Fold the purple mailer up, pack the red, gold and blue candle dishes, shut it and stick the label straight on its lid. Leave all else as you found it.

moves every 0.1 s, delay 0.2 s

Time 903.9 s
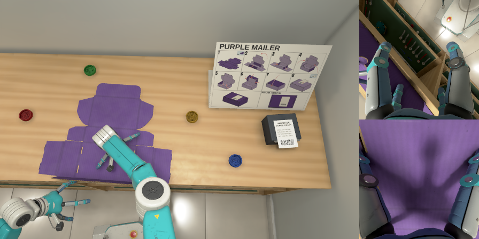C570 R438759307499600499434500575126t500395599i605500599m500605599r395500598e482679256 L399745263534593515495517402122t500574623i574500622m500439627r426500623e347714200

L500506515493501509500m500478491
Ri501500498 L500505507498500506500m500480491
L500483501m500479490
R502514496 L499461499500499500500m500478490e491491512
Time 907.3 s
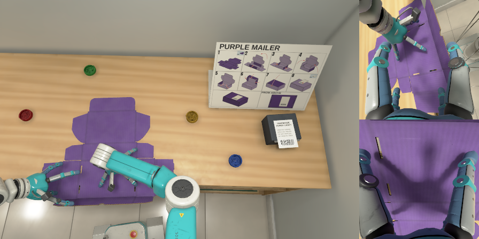C570 R440751289500600500426500568126t500403607i594500610m500596609r404500608e502680257 L402720273561577520547485413126t500574623i574500622m500425622r426500623e340711204

R500496494t500510507i496500502m500494503r502500501 L490496517495488487500
R500496494i491500505m500491505r507500504 L489496518495487487500
R500496494500501500500t500505503i490500506m500490506r508500505 L488496518494487487500
R500496494t500508505i489500507m500489507r510500506 L487497517494488487500
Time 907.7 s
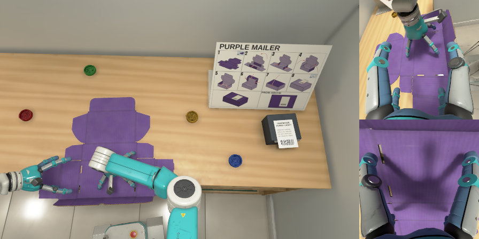C570 R440750287500600500426500568126t500411613i592500611m500591612r411500613e503680257 L398718281571565526557468425126t500574623i574500622m500425622r426500623e342712202

R500496495t500506504i488500508m500489508r505500503 L487498516494488487500
R500496496t500509506i489500508m500489508r507500505 L487498516494488487500
R500496495t500502501i497500501m500497501r503500501 L488498515493489487500
R500497495t500512505i484500506m500483506r519500507 L489499514493489487500
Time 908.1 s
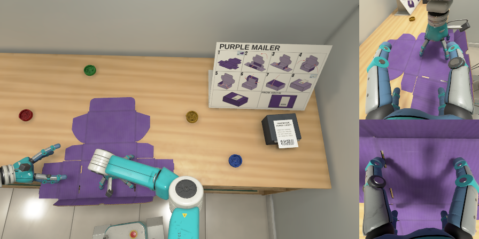C570 R440749285500600500427500568126t500418618i580500619m500580619r419500618e504680256 L393717289578553534561449440126t500574623i574500622m500425622r426500623e344712202

R500497494t500505503i494500503m500493503r505500503 L490501514492488487500
R501498493t500508504m500498502r506500503 L490503512492488488500
R501498495t500502501i489500503m500490503r511500503 L493502507495492492500
Rt500514504i466500504m500466504r534500504 L498500502
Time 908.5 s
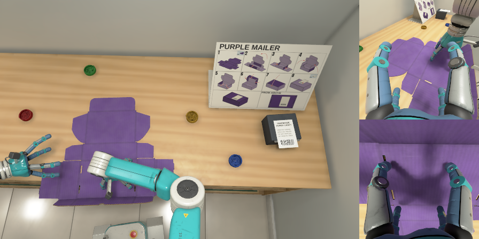C570 R440748282500600500427500568126t500428623i571500623m500571623r429500623e505681256 L387718296580541543558430459126t500574623i574500622m500425622r426500623e347713202

Rt500501500i500500499m500499499r499500499
Rt500500499
hold
Rr492500498
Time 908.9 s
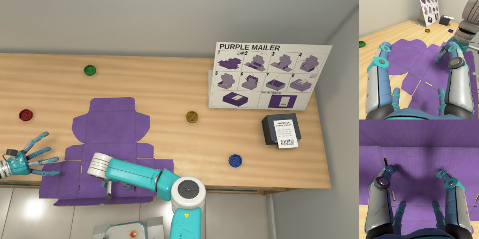C570 R440748282500600500427500568115t500432624i561500625m500561626r439500625e506681256 L387718296580541543558429460126t500574623i574500622m500425622r426500623e347713202

R500499499t500499500 L500498498
hold
Rm500501500
hold
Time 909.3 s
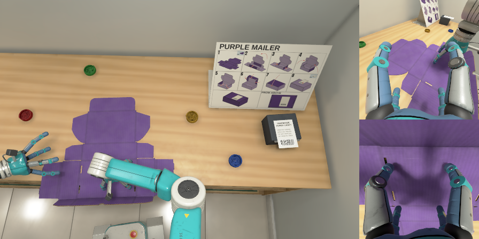C570 R440748282500600500427500568125t500430623i569500623m500569623r431500623e506681256 L387718296580541544558429460126t500574623i574500622m500425622r426500623e347713202

hold
hold
R500501491 L495503505496494494500
R500504485 L490507512492489487500
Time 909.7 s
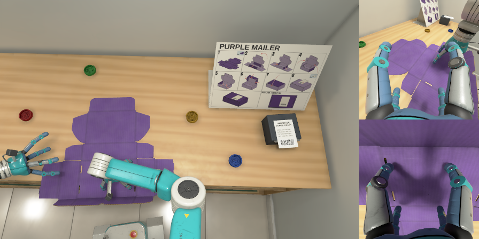C570 R440748282500600500427500568126t500430623i569500623m500569623r431500623e506681256 L387718296580541543558429460126t500574623i574500622m500425622r426500623e347713202

R501506489 L489510513491487484500
R501507496 L490511512492487485500
R500508499 L491513511493489485500
R500507499501500500500 L492514509495491485500
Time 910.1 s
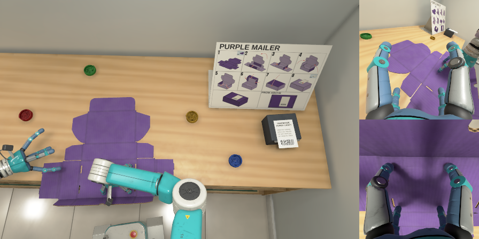C570 R440751278500600500427500568126t500430623i569500623m500569623r431500623e507683255 L383722301579530553546414479126t500574623i574500622m500425622r426500623e351714202

R500503497508499500500 L494515506498494486500
R501502496515499500500e508501498 L497516503500497487500
R501502495519500501500 L500518501504499488500
R501502495519500501500 L505519499508500488500
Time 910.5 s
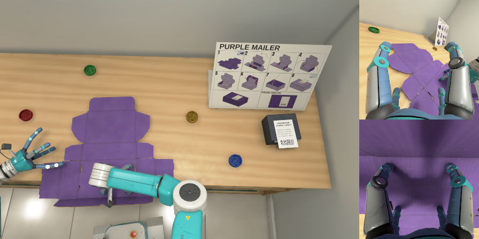C570 R440752278500599512427492568126t500430623i570500623m500569623r430500623e508683254 L380729305579515559528405487126t500574623i574500622m500425622r426500623e354713202

R501503497512500501500 L522513500508502490500
R501503499503500501500t500502500 L540504502506504493500
R501505501493500501500t500502501i500500501 L553500501508506499500
R501506503485500500500t500502501r502500501 L555499497511508506500
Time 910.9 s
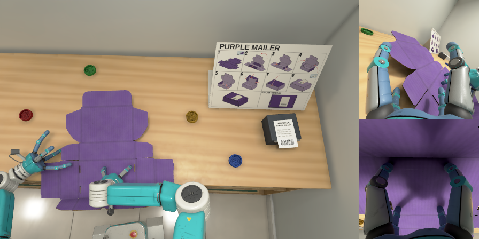C570 R440751277500596529427481565126t500430623i570500623m500569623r430500623e509684253 L389734305582496558512404477126t500574623i574500622m500425622r426500623e358711207

R501508504481500500500 L541494492515508513500
R501509503482500500500t500502501 L522490488518506517500m500501500
R501509501488500500500i499500500 L513492486521505515500m500507503e499508486
R501508500t500502501 L511497485523504513500m500513506e497507488
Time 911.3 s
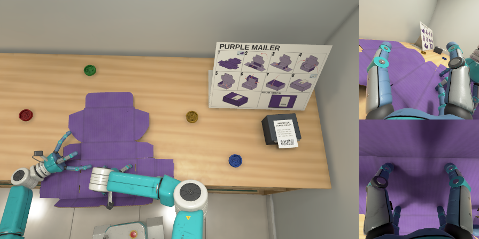C570 R440752278500600505427497568126t500430623i570500624m500570623r429500623e507683255 L406733301587499549524414455126t500574623i574500622m500416617r426500623e365710207

Rr503500501 L509500481527504514500m500517509
R501508499498499499500 L507500476531505515500m500520510
Rm500500501 L506501475531505514500m500523510
L505502479526504512500m500525511
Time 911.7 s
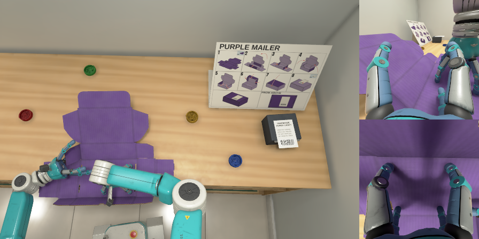C570 R440752278499600502427498569126t500430623i570500623m500570623r429500623e507683255 L409735292590501544538450422126t500574622i574500622m500414616r426500623e364714200

Rr504500501 L505500487516503507500m500527511
Lm500527510
Lm500528510r495500498
Rr504500502 Lm500528509r494500497
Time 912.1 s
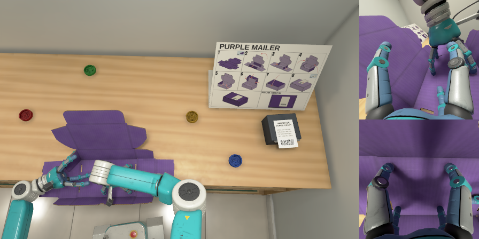C570 R440752278499600502428498569126t500430623i570500623m500570623r430500623e507683255 L409736288590501543541468414126t500574623i574500622m500419619r430500624e364716195

Rt500503500 Lm500528509r493500497
Lm500528509
Rm500499500 Lm500528508r492500497
Rt500503501i499500500 Lr492500497
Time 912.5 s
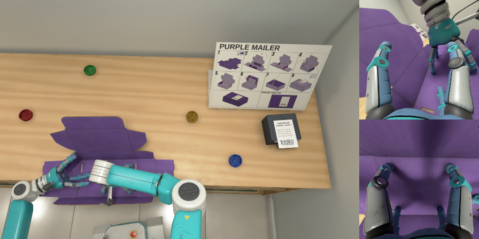C570 R440752278499600501428499569126t500430623i570500623m500570623r430500623e507683255 L409736288590500543541468414126t500574623i574500622m500425622r429500624e365716195

Rr504500501 Lm500525507r492500496
L505497498501503500500r492500496
Rr505500501 Lm500522506r491500496
Lm500520506r491500496
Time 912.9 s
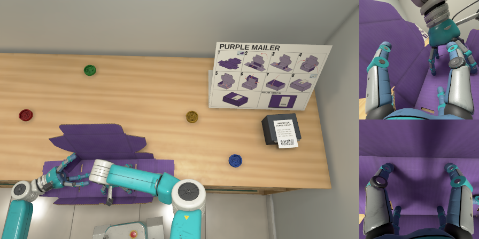C570 R440752278500600501428499569126t500430623i570500623m500570623r430500623e506683255 L409736288590500543540469414126t500574623i574500622m500430623r428500623e364716195

Rr505500502
Lm500518505r491500495
Rt500503502 L507498495502503501500m500518505
L509497490503504501500m500517505r490500495
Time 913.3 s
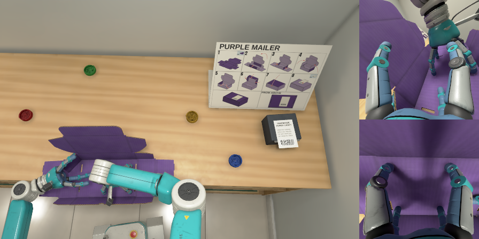C570 R440752278500600501428499569126t500430623i570500623m500570623r430500623e506683255 L409736288590500543540469414126t500574623i574500622m500429624r428500623e364716195

Ri498500501 L510501488507504503500m500517505
Rt500504501m500499501r505500502 L509508490513503506500m500517506r489500495
L508510494512503505500m500517506r487500494
Rt500503501i500500501m500500501r504500502 L507507498506503503500m500517506r481500492
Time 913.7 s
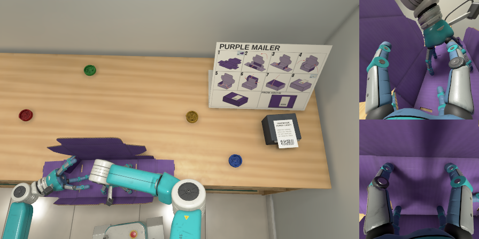C570 R440752278500600501428499569126t500430623i570500623m500570623r430500623e506683255 L410737284591500541541480411126t500574623i574500622m500428623r434500625e365717193

R501496498t500502501i501500501m500501501r503500502 L506505499m500518506r476500490
R502477497499500500500i500500501m500500501r504500501 L506504499502502501500r474500488
R508463500501501501500t500506501i491500502m500492502r508500502 Lr471500486
R517463501502500503500t500518503i470500504m500471504r527500503 Lm500515504r469500484
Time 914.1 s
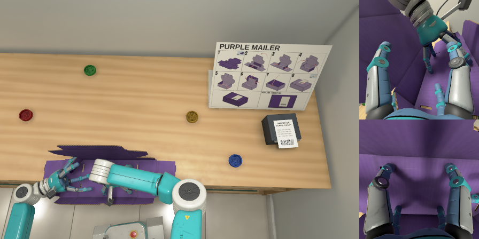C570 R440748278500600500428500569126t500432624i570500624m500571624r432500625e508681256 L412738284592499540539485409126t500574623i574500622m500429624r438500627e365717193

R529469503503500505500t500501499i499500499m500499499r499500498 Lm500514504r467500483
R540473505505500507500t500498498i503500497m500503497r496500497e551481491 Lm500513503r465500481
R545479507505500508500t500495497i508500496m500508496r492500496 Lm500511503r464500479
R546484508504500507500t500501499i501500498m500501498r499500498 Lm500510503r463500477
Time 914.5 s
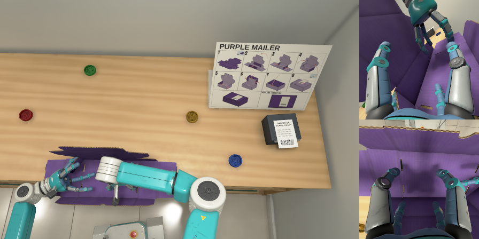C570 R455733280491599507428489569111t500437624i561500625m500562625r439500625e524674254 L412737284592498540539485409126t500574623i574500622m500431624r437500627e365716194

R544492509502500504500t500505499i497500499m500493499r502500499 Lm500509503r461500476
R542499511t500507500i495500500m500496500r505500500 Lm500508503r460500475
R537503513i490500500m500490500 Lm500507502r459500473
R531506516500500500500t500508500i495500500m500496500r505500500 Lr459500472
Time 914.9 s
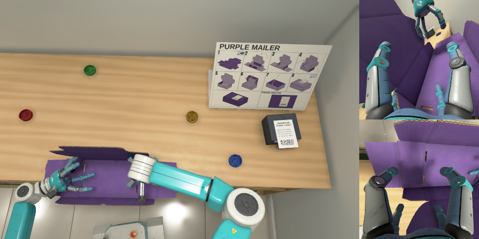C570 R471730283486599510429483568103t500442623i559500623m500558623r441500623e542667246 L412737284592498540539485409126t500574623i574500622m500429624r435500626e365716194

R523509525t500501500i495500500m500496500r505500500 Lm500507503r459500470
R513512536t500501500i499500500r503500500 Lr460500471
R501519530t500501500m500501500r502500500 Lm500508503
R491529511t500505500i489500500m500491499r511500500 Lm500511504r461500472
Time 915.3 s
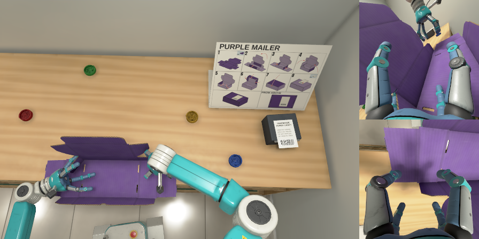C570 R482734294486599510429483568092t500446623i552500623m500551624r447500623e544667245 L412736284592498539538486409126t500574623i574500622m500424622r433500626e365716194

R488527487t500513500i478500498m500480498r522500498
R488514467t500499500i502500500m500503500r499500500 Lm500511504
R480504460m500509500
R465502464m500514500
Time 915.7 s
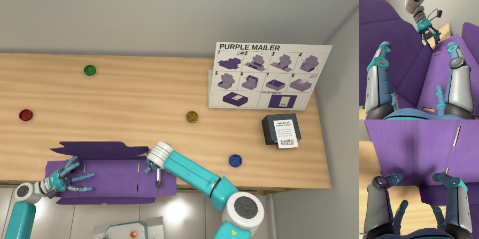C570 R477744291486599510429483568073t500454624i540500623m500540623r460500623e541673244 L412736284592497539539486409126t500574622i574500622m500426622r433500626e365716194

R451501479501500500500m500511499 Lr462500473
R446500499503499500500m500509499e462513518
R458499511505499500500m500508499e466507516
R478499512505500500500r499500500 Lm500508503
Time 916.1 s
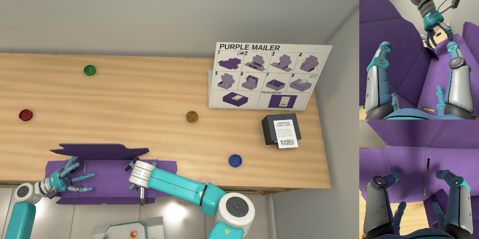C570 R456745283486598513429481568094t500447623i552500623m500554623r448500623e531679248 L412736284592497540539486409126t500574622i574500622m500427623r433500626e365716194

R495481505501500500500 L499508498499500503500r463500473
R505454498495500500500m500502500 Lm500507503r464500474
R514453487494500500500 Lr465500475
R524475474m500497500 Lr465500475
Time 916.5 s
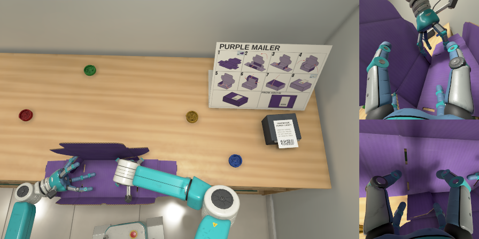C570 R454736284486598513429481568097t500447623i552500623m500557623r448500623e528675251 L412736284592498540539486409126t500574622i574500622m500427623r432500626e365716194

R534493465m500496500 Lr466500476
R540498461499500501500 Lr467500477
R540504462 Lm500507503r468500477
R539511467 Lr469500478
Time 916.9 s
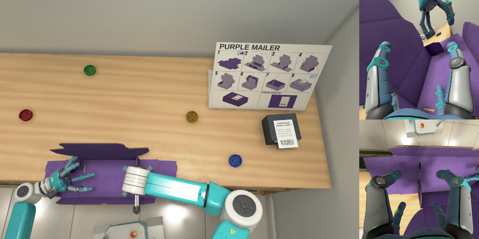C570 R470730268486598511429482568094t500447623i552500623m500554623r448500623e544670243 L412736284592498540539486409126t500574622i574500622m500427623r433500627e365716194

R529528480 Lr470500479
R515548497 L499508498r471500479
R502544521 Lr472500480
R495520545e480508519 Lm500507503r473500481
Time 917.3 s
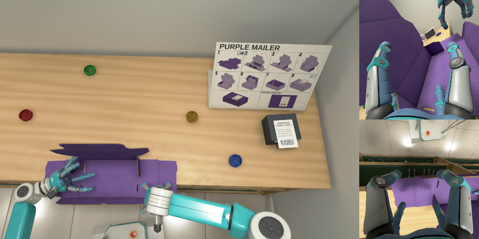C570 R480745262486598510429483568093t500447623i552500623m500554623r448500623e553672232 L412737284592498540539486409126t500574622i574500622m500426623r434500627e365716194

R481501551497500499500 Lr475500482
R463492543491500499500 Lr476500482
R449492522488499499500 Lr477500483
R443494499487499499500 Lr476500485
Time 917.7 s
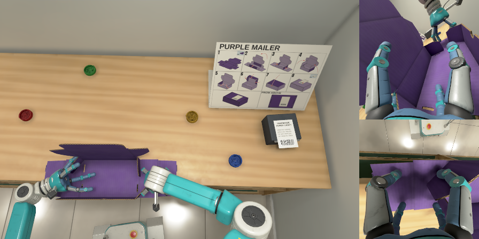C570 R472747280486599503429488569093t500447623i553500623m500553623r448500623e540676244 L412737284592498540539486409126t500574622i574500622m500426623r435500625e365717194

R455498486489500500500 Lr473500486
R476499487492500500500 Lr470500486
R493500492 Lr468500485
R499500496 Lr466500484
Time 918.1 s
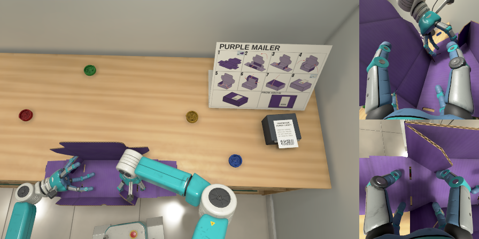C570 R454746277486598487428499569092t500447623i552500623m500553623r448500623e524679251 L412737284592498540539486409126t500574623i574500622m500425622r437500623e366717194

Lr466500483
Lr467500482
Lm500509503r466500480
Ri502500500 Lr465500478
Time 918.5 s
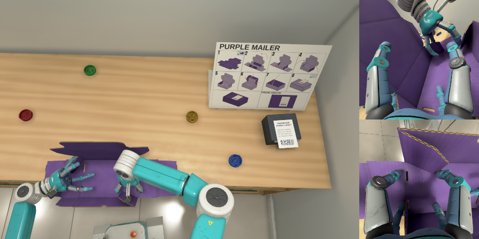C570 R453746276486598486428500569092t500447623i552500623m500553623r448500623e524680251 L412737284592498540539486409126t500574623i574500622m500426622r434500624e365717194

Ri502500499 Lm500508503r463500477
R500500500 Lr462500476
Lr461500474
Lr461500473
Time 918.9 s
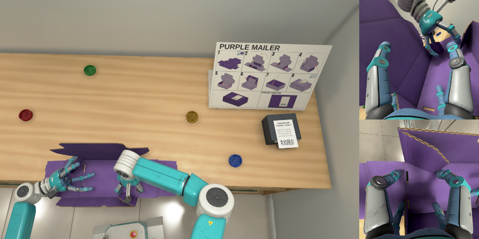C570 R453746276486598486428500569093t500447623i552500623m500553623r448500623e524680251 L412736284592498540539486409126t500574623i574500622m500427623r433500625e365717194

Lm500506503r461500472
Lr460500470
R503493500502502499500 Lr459500469
R511468500511508498500i502500501
R520449497520515497500 Lr460500469
R526463477523523497500i501500501 Lm500507502r460500470
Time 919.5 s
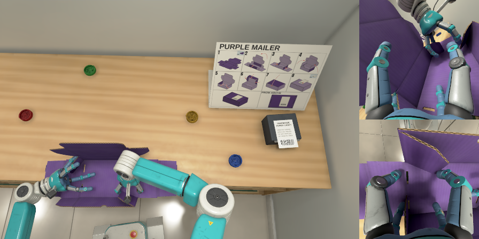C570 R454743276487599490430498571093t500447623i553500623m500553623r448500623e527677251 L412736284592498540539486409126t500574623i574500622m500426623r432500626e365717194

R529488455523528499500i499500500
R530503444519529503500i498500500 Lr461500471
R529511444515527507500
R526529453511522508500 L499509497
